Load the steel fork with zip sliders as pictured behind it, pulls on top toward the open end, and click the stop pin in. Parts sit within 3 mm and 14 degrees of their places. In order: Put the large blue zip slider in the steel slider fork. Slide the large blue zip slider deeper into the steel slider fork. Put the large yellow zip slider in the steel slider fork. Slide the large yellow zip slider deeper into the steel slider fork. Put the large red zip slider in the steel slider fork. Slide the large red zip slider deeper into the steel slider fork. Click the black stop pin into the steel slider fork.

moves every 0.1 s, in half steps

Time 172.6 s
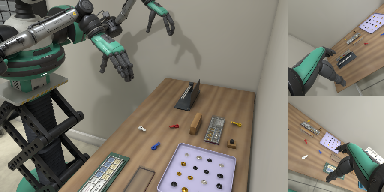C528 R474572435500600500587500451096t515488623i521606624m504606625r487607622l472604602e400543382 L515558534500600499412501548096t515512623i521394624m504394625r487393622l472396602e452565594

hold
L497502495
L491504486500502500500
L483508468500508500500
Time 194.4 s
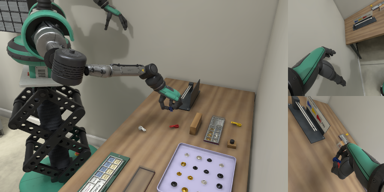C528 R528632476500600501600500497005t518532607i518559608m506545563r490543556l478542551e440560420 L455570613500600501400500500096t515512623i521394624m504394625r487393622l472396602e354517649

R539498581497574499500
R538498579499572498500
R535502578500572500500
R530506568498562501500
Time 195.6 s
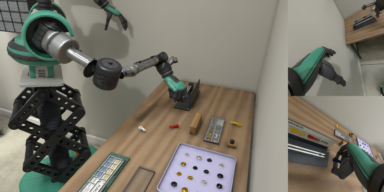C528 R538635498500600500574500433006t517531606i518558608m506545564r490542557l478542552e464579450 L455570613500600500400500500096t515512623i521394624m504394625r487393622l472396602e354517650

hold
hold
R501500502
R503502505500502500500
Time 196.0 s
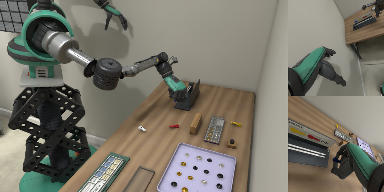C528 R539635498500600500574500433006t517531606i518558608m506545565r490542557l478541552e464579450 L455570613500600500400500500096t515512623i521394624m504394625r487393622l472396602e354517650

R506504508
R506504508500504500500
R506504508
R506502508502504499500
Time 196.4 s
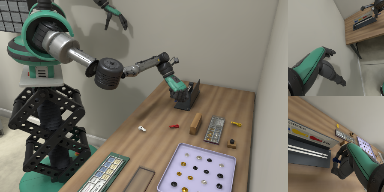C528 R540636500500600500573500431006t517531606i518558608m506545565r490542557l478541552e465580453 L455570613500600500400500500096t515512623i521394624m504394625r487393622l472396602e354517650

R506504508
R507504510500504500500
R507504510
R506502508499504498500
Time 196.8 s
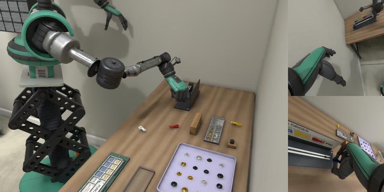C528 R541637502500600500571500430006t517531606i518558608m506545565r490542557l478541552e466580456 L455570613500600500400500500096t515512623i521394624m504394625r487393622l472396602e354517650

R504504509
R506504508500502500500
R506502508500502500500
R504500509502504499500
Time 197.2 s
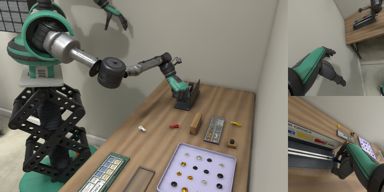C528 R543638503500600500570500428006t517531606i518558608m506545565r490542557l478541552e467581458 L455570613500600500400500500096t515512623i521394624m504394625r487393622l472396602e354517650

R503500510502504499500
R503500507504506498500
R503498507503508496500
R503498505503508496500
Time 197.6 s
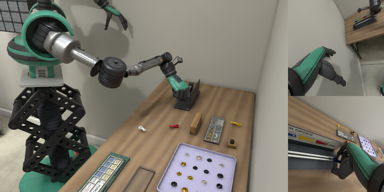C528 R543638505502600502566500425006t517531606i518558608m506545565r490542557l478541552e467582460 L455570613500600500400500500096t515512623i521394624m504394625r487393622l472396602e354517650

R501498506501506497500
R501500502
hold
hold
hold
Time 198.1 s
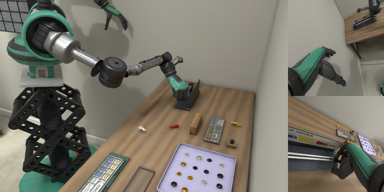C528 R544638505503600502565500424006t517531606i518559608m506545565r490542557l478541552e467582461 L455570613500600500400500500096t515512623i521394624m504394625r487393622l472396602e354517650

R500500500505498496500
R500500500515494484500e486498462
R500500500524490475500
R499500498526488472500
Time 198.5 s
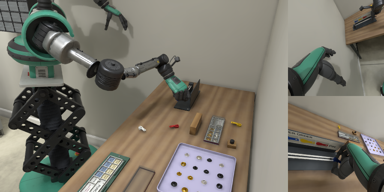C528 R544638506514598513568500427006t517531606i518559608m506545565r490542557l478541552e465582455 L455570613500600500400500500096t515512623i521394624m504394625r487393622l472396602e354517650

R499500498527488474500
R500498500527486474500
R501498502528486475500
R500500500530488475500
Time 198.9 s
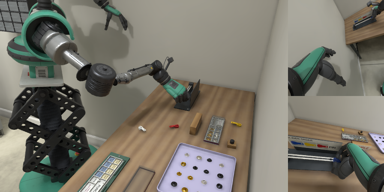C528 R545638506529590533575500434006t517531606i518559608m506545565r490542557l478541552e458582444 L455570613500600500400500500096t515512623i521394624m504394625r487393622l472396602e354517650

R501500502530490475500
R501500502529494477500
R502498504527498478500
R501500506524500480500r500500501
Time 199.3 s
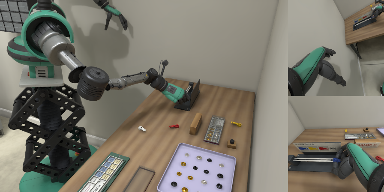C528 R546637507540578548577500436006t517531606i518559608m506545565r490542557l478541552e453583437 L455570613500600500400500500096t515512623i521394624m504394625r487393622l472396602e354517650

R502500508519502484500
Rt500502498i501495497e497500499
Rt500503498i501494496m500500499r500500499
Ri501493496r500501498l500501499
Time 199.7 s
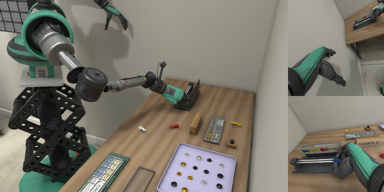C528 R547637508545570554577500436006t517532606i518560609m506545565r490542558l478541552e451583436 L455570613500600500400500500096t515512623i521394624m504394625r487393622l472396602e354517649

Rt500504498i501492496m500500498
Rt500503498i501493496m500500499
Rt500501499i500497498r500500501
R500500500t500499500i500500499m500500501r500499501l500499501
Rt500498500i500501500
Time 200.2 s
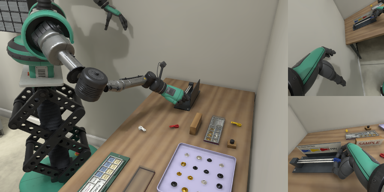C528 R546637508545571554577500436005t516532606i518560609m506545563r490543557l478542551e451583436 L455570613500600500400500500096t515512623i521394624m504394625r487393622l472396602e354517649

Rt500497500i500502500
R498498496494500505500t500497500i500502500
R494498492487498511500t500496500i499506500m500500501r500500501l501500501
R489496485476494518500t500498500i499505499m500499505r500500503l501499504
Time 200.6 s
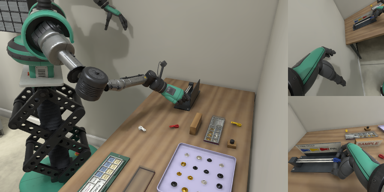C528 R546637508544573553577500436010t516529606i518563608m506545564r490542558l478541552e452582436 L455570613500600500400500500096t515512623i521394624m504394625r487393622l472396602e354517649

R483498479467494524500t501499500m500500506r500499504
R482494477463494529500m500500506r500500504l500499502
R481496478461494530500m500499505r500500503l500500502
R480496481462494527500m500499504r500500502
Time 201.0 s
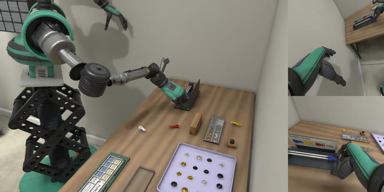C528 R542637503526591534579500439013t517527606i517567608m506544572r490542562l478539556e455579438 L455570613500600500400500500096t515512623i521394624m504394625r487393622l472396602e354517650

R477498484464494526500i500499500r500500502
R478498495470496521500l500500502
R480498505476498516500r500500502
R490498516485498510500r500499501
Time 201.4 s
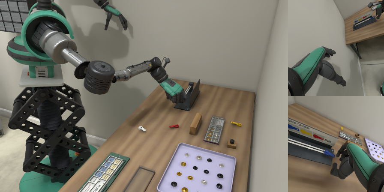C528 R537637501511598514581500442013t517527606i517566608m506543574r490542564l478540558e458579442 L455570613500600500400500500096t515512623i521394624m504394625r487393622l472396602e354517649

R501498520488500508500r500499501l501500501
R509498524492500506500
R514496529494500505500r500499501
R517496536495500504500
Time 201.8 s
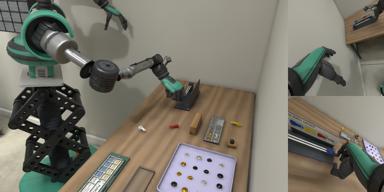C528 R537636504506600507581500442013t517527606i517566607m506543574r490540566l479540559e462580448 L455570613500600501400500500096t515512623i521394624m504394625r487393622l472396602e354517649

R522498545497500504500
R522498545496500502500e522500547
R522498547
R522498547
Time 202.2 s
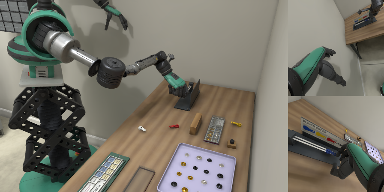C528 R542636514504600505581500442013t517527606i517566608m506543574r490540566l479540559e467580458 L455570613500600500400500500096t515512623i521394624m504394625r487393622l472396602e354517650

R523498549
R523498549
R523500549
R522498547
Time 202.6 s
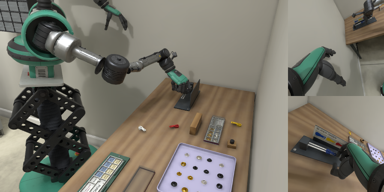C528 R546636523504600505581500442013t517527606i517566608m506543574r490540566l479540559e470581469 L455570613500600500400500500096t515512623i521394624m504394625r487393622l472396602e354517649

R522498547
R523498540
R524498533
R520498524
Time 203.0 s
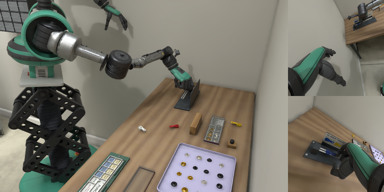C528 R551636531504600505581500442013t517527606i517566608m506543574r490540566l479540559e471580480 L455570613500600500400500500096t515512623i521394624m504394625r487393622l472396602e354517649

R514500520
R510500515
R505500511
hold
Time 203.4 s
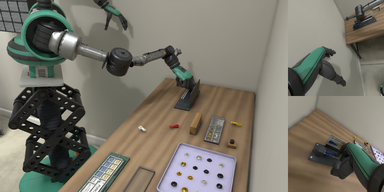C528 R553636535504600505581500442013t517527606i517566608m506543574r490540566l479540559e472580485 L455570613500600500400500500096t515512623i521394624m504394625r487393622l472396602e354517649

hold
hold
hold
hold
R499498498
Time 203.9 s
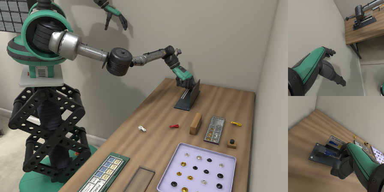C528 R553636535504600505581500442013t517527606i517566608m506543574r490540566l479540559e472580485 L455570613500600500400500500096t515512623i521394624m504394625r487393622l472396602e354517650

R496496497
R493490495
R487482491
R482464486
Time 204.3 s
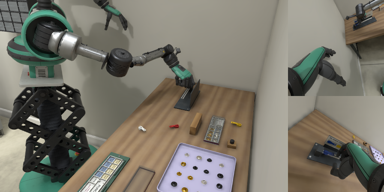C528 R552634534504600505581500442013t517527606i517566608m506543574r490540566l479540559e472579483 L455570613500600500400500500096t515512623i521394624m504394625r487393622l472396602e354517650

R481448487498500501500e507480468
R487430491497500504500
R491420495495500504500
R495420498494500505500
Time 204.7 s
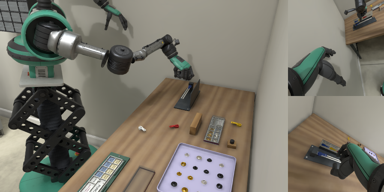C528 R549620532502600503581500442013t517527606i517566608m506543574r490540566l479540559e473575478 L455570613500600500400500500096t515512623i521394624m504394625r487393622l472396602e354517650

R497430499494500505500
R500450500
R500468500496500502500
R500484500
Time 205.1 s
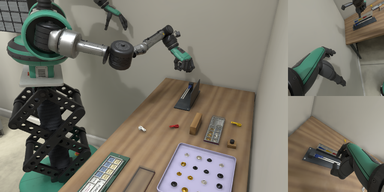C528 R549610532500600500581500442013t517527606i517566608m506543574r490540566l479540559e474571479 L455570613500600500400500500096t515512623i521394624m504394625r487393622l472396602e354517650

hold
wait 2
B502498500
B506494500
B513486500
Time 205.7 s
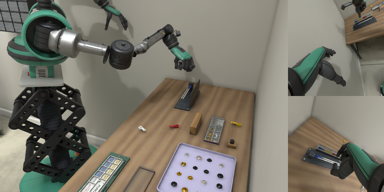C528 R549610531500600500581499442013t517527606i517566608m506543574r490540566l479540559e476570479 L455570613500600500400500500096t515512623i521394624m504394625r487393622l472396602e355517649

B521479500
B528472500
B533467500
B537462500
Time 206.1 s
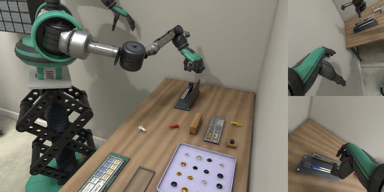C528 R563610525500600500581500442013t517527606i517566608m506543574r490540566l479540559e489570473 L469570607500600500400500500096t515512623i521394624m504394625r487393622l472396602e368517643

B540460500
B540459499
B540459499
B538461500
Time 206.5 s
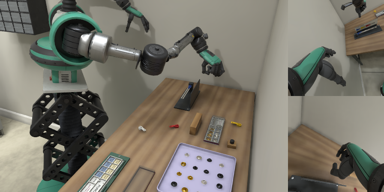C528 R581610516500600500581500442013t517527606i517566608m506543574r490540566l479540559e509570463 L488570598500600500400500500096t515512623i521394624m504394625r487393622l472396602e389517633

B535465500
B530470500
B524475500
B517482500
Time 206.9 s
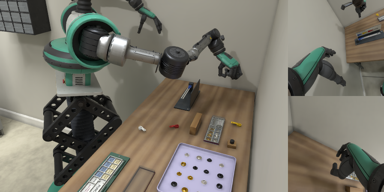C528 R600611507500600500581500442013t517527606i517566608m506543574r490540566l479540559e526570455 L507570589500600501400500500096t515512623i521394624m504394625r487393622l472396602e405517625

B510490500
hold
hold
hold
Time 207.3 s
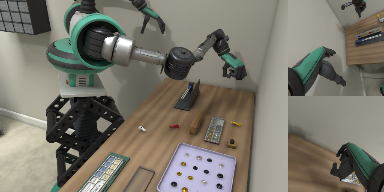C528 R603610506500600500581500442013t517527606i517566608m506543574r490540566l479540559e529570454 L510570587500600500400500500096t515512623i521394624m504394625r487393622l472396602e408517624

hold
hold
hold
hold
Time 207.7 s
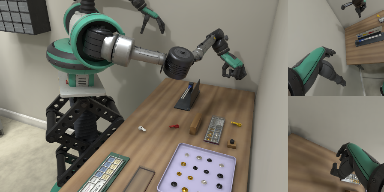C528 R603610506500600500581500442013t517527606i517566608m506543574r490540566l479540559e529570454 L510570587500600500400500500096t515512623i521394624m504394625r487393622l472396602e408517624

hold
R498506492500506500500t500498500i500502500
R499516479500512500500t500497500i500503500
R498530454500526500500
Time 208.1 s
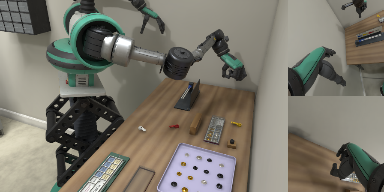C528 R603612504500600500579500439015t517526606i517568608m506544574r490540566l479540559e529571453 L509570587500600500400500500096t515512623i521394624m504394625r487393622l472396602e408517624

R496540436500538500500
R492552418500548500500
R490558409500554500500
R489562403500558500500
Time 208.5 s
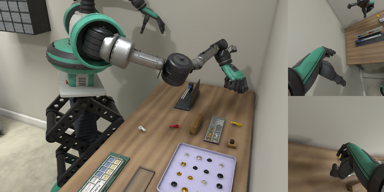C528 R601621489500600500557500418017t517524606i517569608m506544574r490540566l479540559e527576449 L509570587500600500400500500096t515512623i521394624m504394625r487393622l472396602e408517624

R490562405500558500500
R492564413500552500500e491518486
R492562424500546500500e494514492
R493556439498536501500
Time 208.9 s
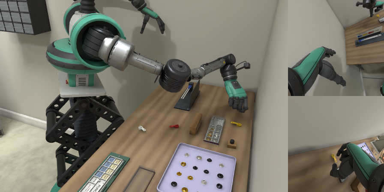C528 R600634471501600500523500403017t517524606i517569608m506544574r490540566l479540559e525580446 L509570587500600500400500500096t515512623i521394624m504394625r487393622l472396602e408517624

R494548456500526500500
R496534473500516500500
R497520484500510500500
R499508494
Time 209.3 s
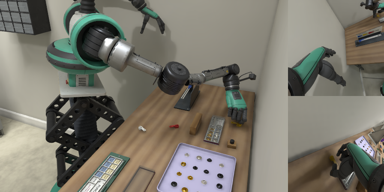C528 R599642465500600500509500400017t517524606i517569608m506544574r490540566l479540559e524582446 L509570587500600500400500500096t515512623i521394624m504394625r487393622l472396602e408517624

hold
hold
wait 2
R500502500500502500500
R502506499500504500500
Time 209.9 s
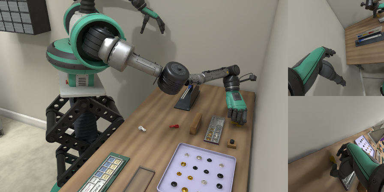C528 R599642464500600500508500400017t517524606i517569608m506544574r490540566l479540559e524582447 L509570587500600500400500500096t515512623i521394624m504394625r487393622l472396602e408517624

R504508498498508501500
R506508499498508501500
R506510499497510499500
R506510499497510499500
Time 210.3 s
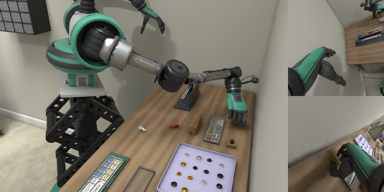C528 R600645464500600499501499400017t517524606i517569608m506544574r490540566l479540559e525582451 L509570587500600500400500500096t515512623i521394624m504394625r487393622l472396602e408517624

R505510497497510499500
R506510499498508501500
R505508497498508501500
R502506499
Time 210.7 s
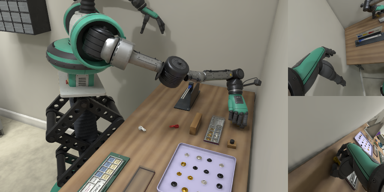C528 R601647464499600497496497400017t517524606i517569608m506544574r490540566l479540559e525581458 L509570587500600500400500500096t515512623i521394624m504394625r487393622l472396602e408517624

R500506500
R500506500
R500504500
R500504500
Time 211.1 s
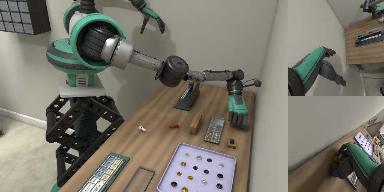C528 R601648464499600497495497400017t517524606i517569608m506544574r490540566l479540559e525581459 L509570587500600500400500500096t515512623i521394624m504394625r487393622l472396602e408517624

R500506500
R500500500
Rt500500501
hold
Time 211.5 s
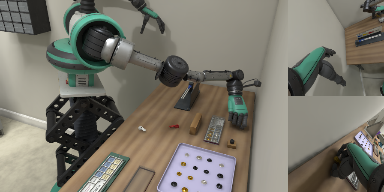C528 R601648464499600497496497400017t517524606i517569608m506544574r490540566l479540559e525581460 L509570587500600500400500500096t515512623i521394624m504394625r487393622l472396602e408517624

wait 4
R499502498
R499506498
hold
Rt500499500
